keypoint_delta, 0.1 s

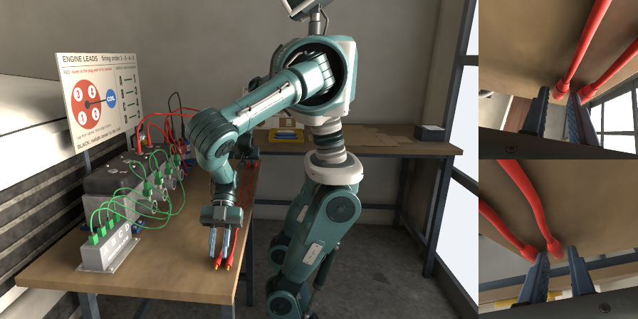R 35 487 1435, 10 70 71, -99 0 14, 22. L -66 487 704, -10 71 -70, 99 0 -14, 22. Base. Camera 512, -1 31 95, 100 2 0

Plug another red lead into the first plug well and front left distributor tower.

R502507507500500499500500499 L500507493499500501499500501
